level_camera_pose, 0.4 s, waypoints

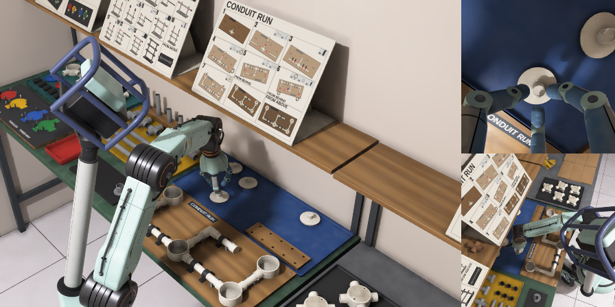R -42 1235 1533, 11 99 11, 85 -4 -52, 25, tips 0 -20 146, 18 10 146, -18 10 146. Base. Camera 1294, 0 58 81, 100 0 0
R489809633511599511585496448025t500500500i500500500m500500500 B500500500

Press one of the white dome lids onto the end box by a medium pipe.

R490809633513598512586495448027t500499501i501501501m499501501
